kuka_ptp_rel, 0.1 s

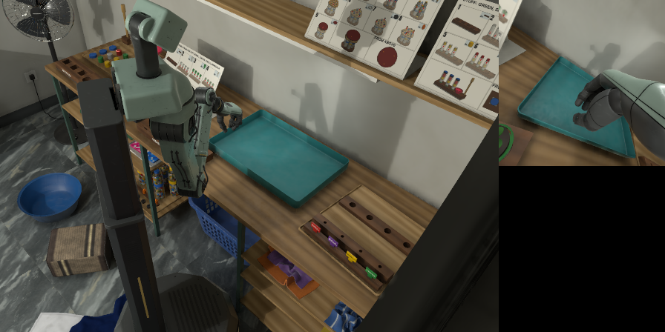R joints -59 13 127 -26 -106 27, 392 386 198, 4 2 -100, 95 30 4, 16, tips 20 38 149, 30 73 150, 8 74 150, -13 49 80. Torso joints 661. Base. Camera -116 -1086 1400, 28 68 -68, 93 -36 3

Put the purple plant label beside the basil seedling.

PTP_REL {A1 3.23, A2 -1.90, A3 1.71, A4 1.96, A5 1.01, A6 -1.92}
GRIP(16.2)
